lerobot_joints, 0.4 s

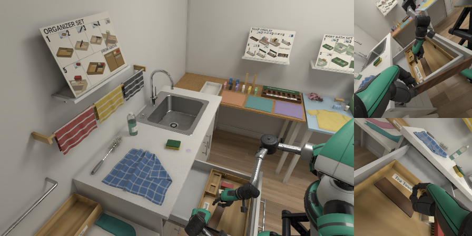R joints 88 17 -98 102 -139 82 -90, 485 54 70, 0 -3 -100, 100 2 0, 0, tips 33 78 94, 28 109 122, 5 40 64, -10 37 59, -22 38 54. L joints 70 42 -29 69 91 -107 -67, 552 294 222, -1 1 -100, -3 100 1, 2, tips 13 -38 125, 22 -56 125, 4 -55 125, -10 -43 56, -22 -42 51. Torso joints 225. Base. Camera 486 764 1164, 31 -74 -59, -92 -40 1
{"right_j1.pos": 88.1, "right_j2.pos": 16.9, "right_j3.pos": -97.7, "right_j4.pos": 102.2, "right_j5.pos": -139.2, "right_j6.pos": 82.4, "right_j7.pos": -89.6, "right_grip.pos": 0, "right_thumb_x.pos": 32.9, "right_thumb_y.pos": 78.0, "right_thumb_z.pos": 94.2, "right_index_x.pos": 28.5, "right_index_y.pos": 109.4, "right_index_z.pos": 121.7, "right_middle_x.pos": 5.5, "right_middle_y.pos": 40.2, "right_middle_z.pos": 63.7, "right_ring_x.pos": -9.7, "right_ring_y.pos": 37.4, "right_ring_z.pos": 58.6, "right_little_x.pos": -22.1, "right_little_y.pos": 37.8, "right_little_z.pos": 54.5, "left_j1.pos": 70.0, "left_j2.pos": 42.3, "left_j3.pos": -29.4, "left_j4.pos": 69.1, "left_j5.pos": 90.6, "left_j6.pos": -106.7, "left_j7.pos": -67.1, "left_grip.pos": 2, "left_thumb_x.pos": 12.9, "left_thumb_y.pos": -38.4, "left_thumb_z.pos": 124.7, "left_index_x.pos": 21.6, "left_index_y.pos": -55.8, "left_index_z.pos": 124.9, "left_middle_x.pos": 3.9, "left_middle_y.pos": -55.0, "left_middle_z.pos": 125.0, "left_ring_x.pos": -10.3, "left_ring_y.pos": -43.0, "left_ring_z.pos": 56.0, "left_little_x.pos": -22.0, "left_little_y.pos": -41.8, "left_little_z.pos": 51.0, "t1.pos": 225.3, "forward.pos": 0.0, "left.pos": 0.0, "turn_left.pos": 0.0}

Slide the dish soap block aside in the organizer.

{"right_j1.pos": 90.7, "right_j2.pos": 24.2, "right_j3.pos": -98.9, "right_j4.pos": 107.9, "right_j5.pos": -137.8, "right_j6.pos": 84.1, "right_j7.pos": -93.0, "right_grip.pos": 0, "right_thumb_x.pos": 32.9, "right_thumb_y.pos": 77.7, "right_thumb_z.pos": 94.4, "right_index_x.pos": 28.3, "right_index_y.pos": 109.4, "right_index_z.pos": 121.7, "right_middle_x.pos": 5.4, "right_middle_y.pos": 39.8, "right_middle_z.pos": 63.6, "right_ring_x.pos": -9.8, "right_ring_y.pos": 37.4, "right_ring_z.pos": 59.1, "right_little_x.pos": -22.0, "right_little_y.pos": 37.3, "right_little_z.pos": 55.1, "left_j1.pos": 70.0, "left_j2.pos": 42.3, "left_j3.pos": -29.4, "left_j4.pos": 69.0, "left_j5.pos": 90.6, "left_j6.pos": -106.8, "left_j7.pos": -67.0, "left_grip.pos": 0, "left_thumb_x.pos": 17.2, "left_thumb_y.pos": -69.5, "left_thumb_z.pos": 110.5, "left_index_x.pos": 20.0, "left_index_y.pos": -40.5, "left_index_z.pos": 117.9, "left_middle_x.pos": 5.2, "left_middle_y.pos": -39.6, "left_middle_z.pos": 116.5, "left_ring_x.pos": -10.6, "left_ring_y.pos": -42.5, "left_ring_z.pos": 55.7, "left_little_x.pos": -21.6, "left_little_y.pos": -41.8, "left_little_z.pos": 50.9, "t1.pos": 225.3, "forward.pos": 0.0, "left.pos": 0.1, "turn_left.pos": 0.0}
